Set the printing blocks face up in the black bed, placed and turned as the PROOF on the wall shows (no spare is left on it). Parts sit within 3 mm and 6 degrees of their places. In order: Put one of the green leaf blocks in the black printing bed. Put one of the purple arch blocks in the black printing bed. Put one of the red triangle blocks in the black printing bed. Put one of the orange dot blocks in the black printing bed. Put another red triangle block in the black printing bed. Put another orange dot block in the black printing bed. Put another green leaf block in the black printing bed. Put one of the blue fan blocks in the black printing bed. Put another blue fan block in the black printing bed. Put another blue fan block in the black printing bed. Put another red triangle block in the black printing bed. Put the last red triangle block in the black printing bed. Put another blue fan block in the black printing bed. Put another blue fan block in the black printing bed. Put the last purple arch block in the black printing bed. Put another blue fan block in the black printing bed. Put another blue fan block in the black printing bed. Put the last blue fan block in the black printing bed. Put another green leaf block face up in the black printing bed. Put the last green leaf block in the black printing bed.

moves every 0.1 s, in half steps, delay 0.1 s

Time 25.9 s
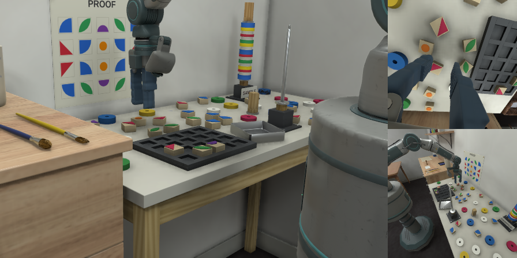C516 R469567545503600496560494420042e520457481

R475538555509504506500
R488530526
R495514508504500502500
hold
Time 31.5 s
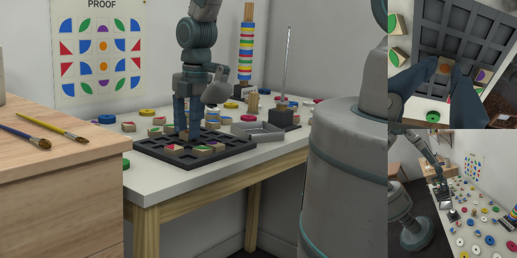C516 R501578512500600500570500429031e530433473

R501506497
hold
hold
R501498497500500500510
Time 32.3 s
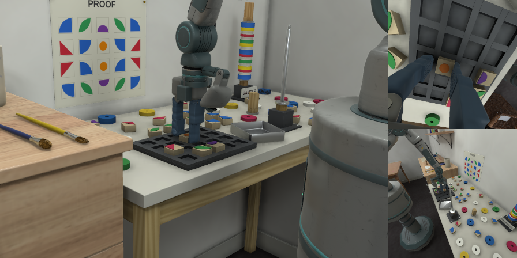C516 R501580511500600500570500429037e530434473

hold
R502486499
R503468498
R502450499500500500505
R498444501
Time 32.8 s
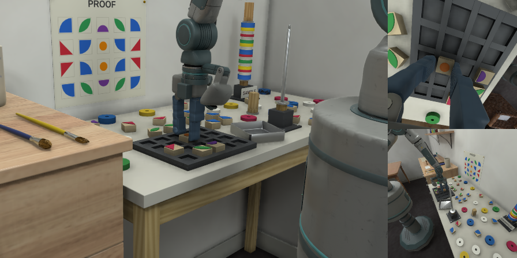C516 R501578511500600500570500429037e530432472

R489450516500504500500
R479464539500514500500
R471478555500526500500
R468488562500534500500
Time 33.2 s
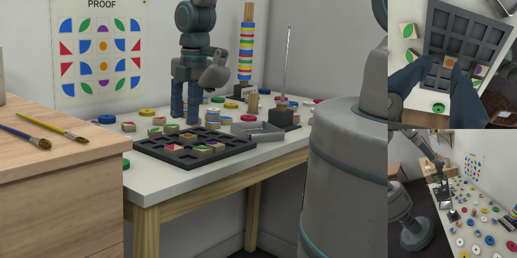C516 R499568515500600500567500426042e533428470

R468492562500536500500
R468494562500538500500
R467496560503538501500
R467498560503538501500
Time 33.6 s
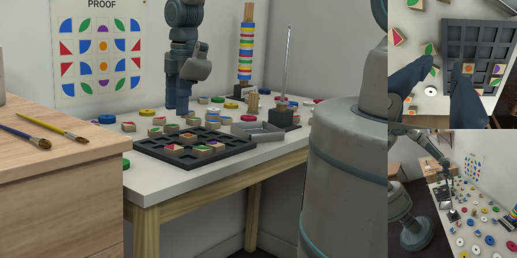C516 R491567530500600499543499410042e530436476

R467500560503538501500
R468500562501538502500
R467502560501538502500
R467504560500538500500
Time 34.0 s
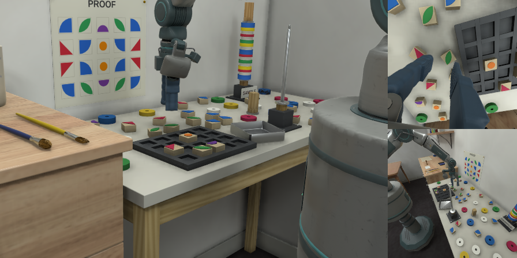C516 R485567543500600500517500401042e528447481

R468508559502538499500
R469514557503536501500
R476522545503530501500
R483530529501520502500
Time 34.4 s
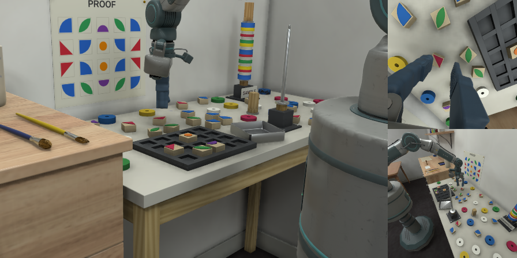C516 R479569554500600500494500400042e526458485

R491526515501512502500
hold
hold
hold
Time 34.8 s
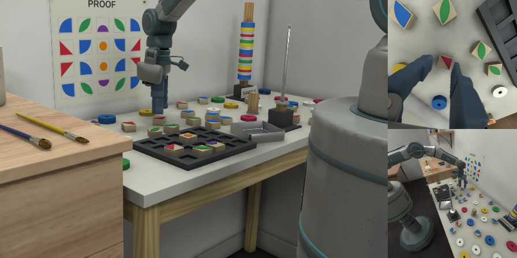C516 R476574559500600500483500401042e524468488

R501498497
R501500497
R501512497
R501526497500502500500
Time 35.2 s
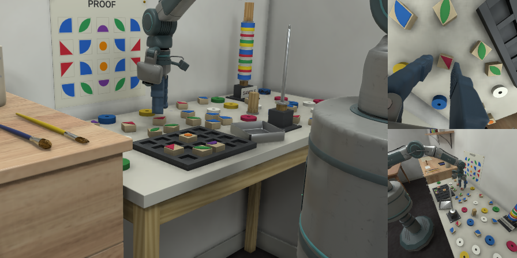C516 R476574559500600500483500401042e524468488

R501532497
R501526497
R501516497
R501508497
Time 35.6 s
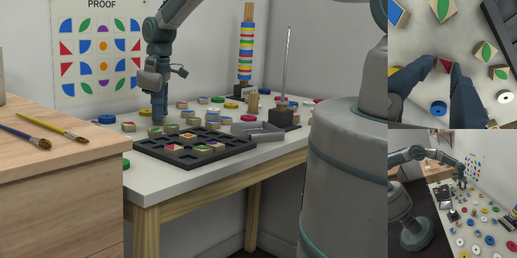C516 R476581559500600500482500402042e524473489

hold
hold
R501498497500502500460
R501498497500502500460
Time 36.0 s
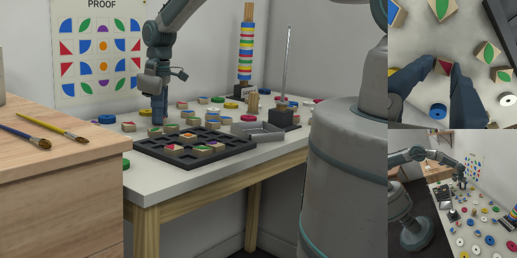C516 R476582559500600500482500402042e524473489

R501498497500500500460
R501496497502500499490
R500492496502500499490
R500476496500500500490
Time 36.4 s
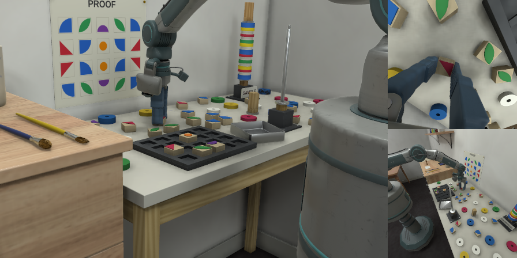C516 R476582559500600500482500402031e524474489

R501454495
R502432485501502502500
R504424467500508500500
R503436435500518500500
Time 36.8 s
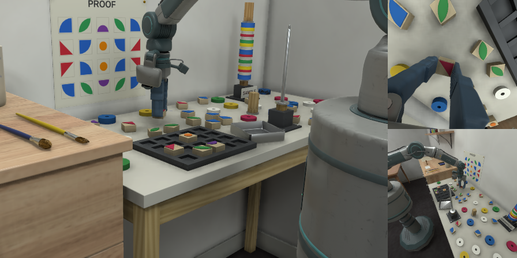C516 R476572557499600501481501402031e525462486

R504460406499526498500
R506478386499530498500
R506486384499530498500
R508492383498530501500
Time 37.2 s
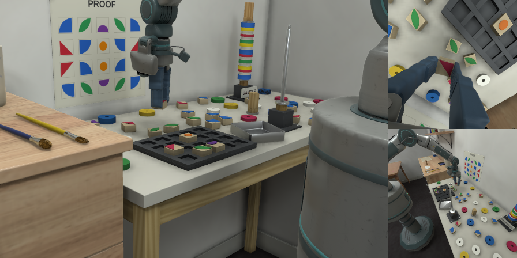C516 R477565541500600501466501406031e524447479

R507498381498530501500
R507500381498532501500
R505504382499532498500
R506510386499530498500
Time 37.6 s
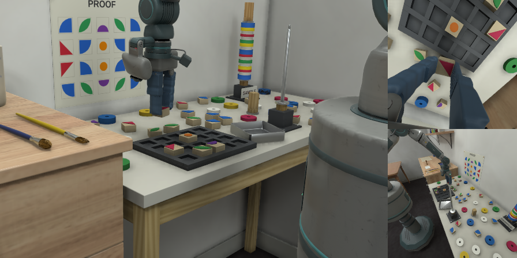C516 R478565518499600501446500416031e524433468

R505520394497528499500
R507528423498522501500
R503532456498512501500
R503524482
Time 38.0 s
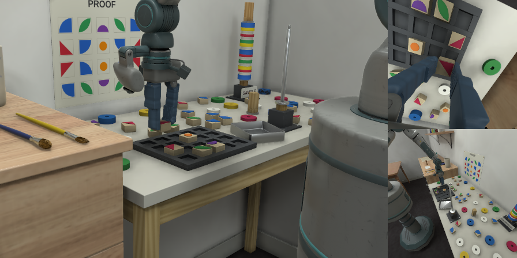C516 R479569497500600501430500428031e520428459

R501508495500502500500
R502498499
hold
R502500499
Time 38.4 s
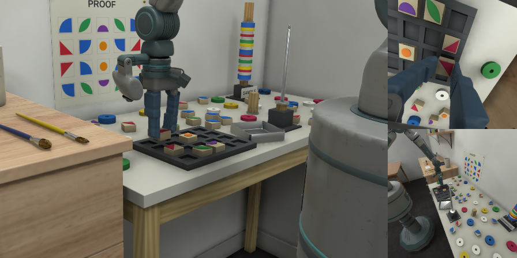C516 R479573495500600501429500430031e519430459

R502512499
R502524499
R502530499
R502524499
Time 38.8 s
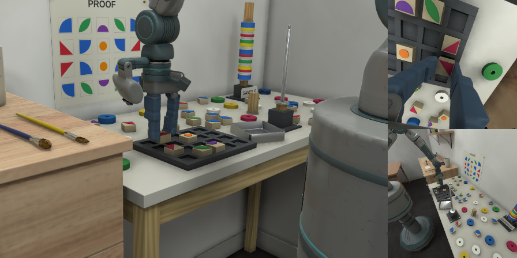C516 R479575495500600500429500430031e518432460

R502516499
R500510500
R502506499
R502502499500502500500
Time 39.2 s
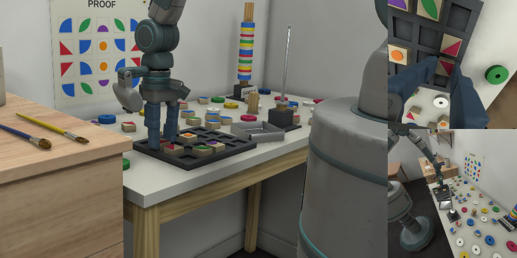C516 R479580495500600501429500430031e516435462

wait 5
R503498498
hold
hold
R503498498500500500510
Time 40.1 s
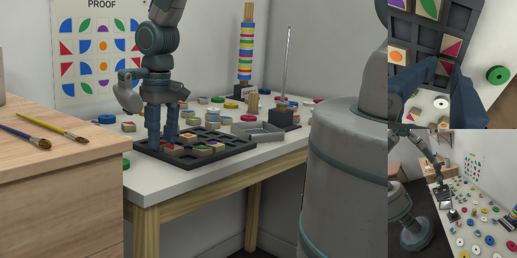C516 R479580495500600501428500430031e516435462

R503498498500500500505
hold
hold
hold
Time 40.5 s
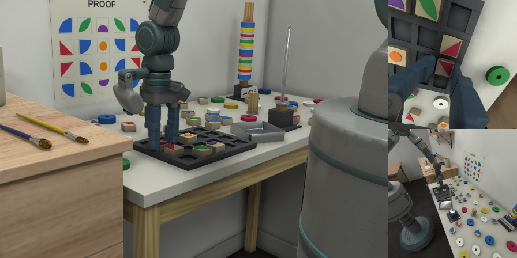C516 R479580495500600501428500430037e516435462

hold
R500486500
R500468500
R497450499500500500505
R496442500
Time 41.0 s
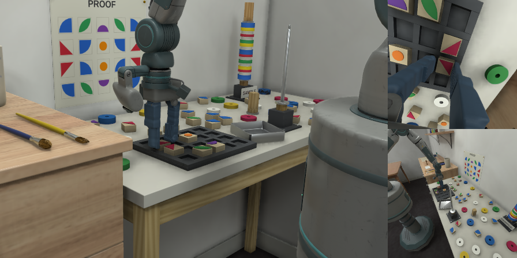C516 R479578495500600501428500430037e517433461

R480448513498504501500
R455460530496510505500
R430474547491516508500
R415482557490520511500
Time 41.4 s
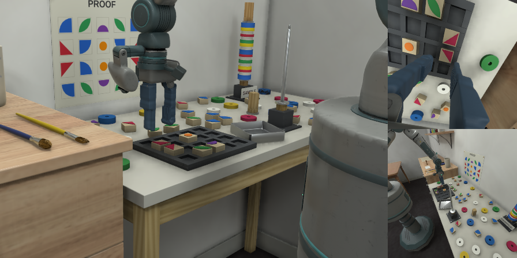C516 R472567499497600499425497434042e519431461

R410488560489524513500
R408490561491526515500
R409494562492526517500
R409498562492524517500
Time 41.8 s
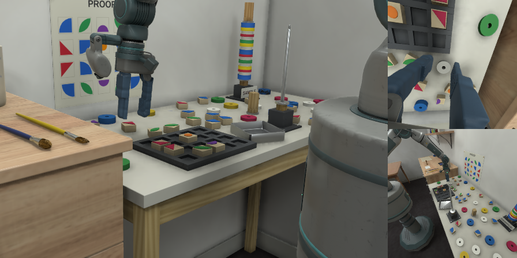C516 R456565510490599493417487446042e516440466

R410506560493524519500
R413514558494524518500
R432524546497520514500
R458534528499514510500
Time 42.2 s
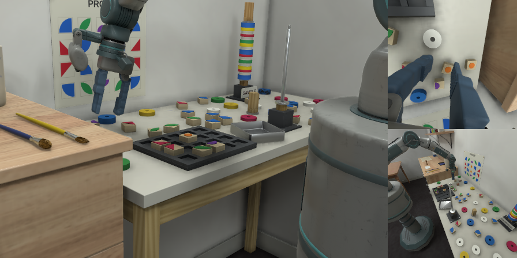C516 R438566523477597490411475462042e511456472

R483530510
R497516502500502504500
hold
hold
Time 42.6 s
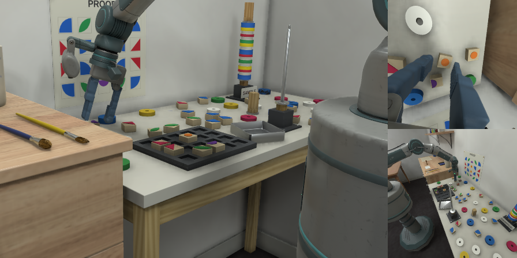C516 R432572527472596490410471467042e510465475

hold
R498510497
R494524494
R491530494
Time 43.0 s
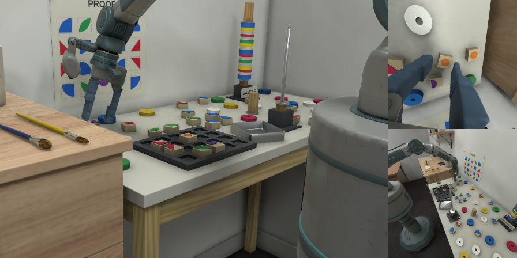C516 R431574527472595490410470467042e509467475

R492526495
R495516496
R500508496
hold
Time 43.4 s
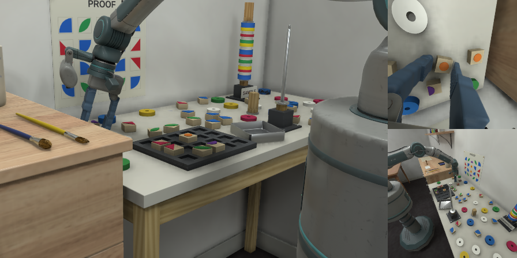C516 R430579526472596490410470467042e508471475

hold
hold
R502498499500500500460
R502498499500500500460
